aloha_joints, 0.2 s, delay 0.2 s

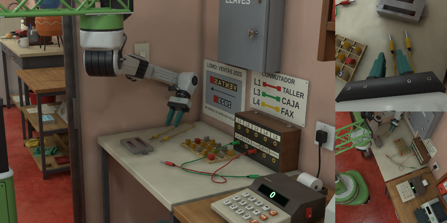R joints -49 78 109 35 -106 -110 -9, 771 238 67, -60 -26 -76, -39 92 -1, 30. Torso joints 426. Base. Camera -307 -1335 664, 54 80 -27, 83 -56 0
[-0.857, 1.365, 1.897, 0.613, -1.842, -1.913, -0.165, 0.32, 0.426, 0.000, 0.000, 0.000]

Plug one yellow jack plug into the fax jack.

[-0.927, 1.342, 1.896, 0.750, -1.822, -1.872, -0.240, 0.32, 0.426, 0.000, 0.000, 0.000]
